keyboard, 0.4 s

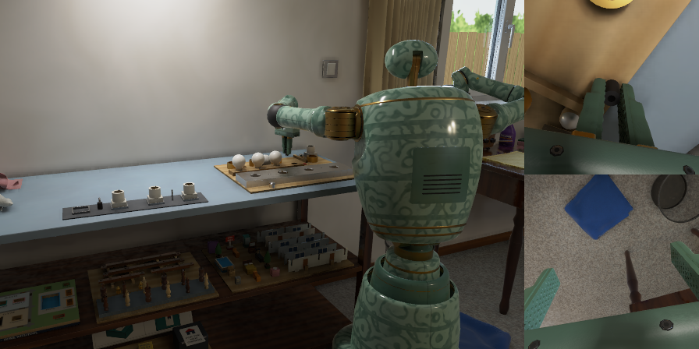R 820 346 1894, 0 100 -1, -30 1 95, 110. L 118 479 2015, 1 100 1, -70 0 72, 14. Base. Camera 522, 0 28 96, 100 -1 0

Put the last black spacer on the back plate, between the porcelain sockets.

L> a42 r64 s57 q1 x14
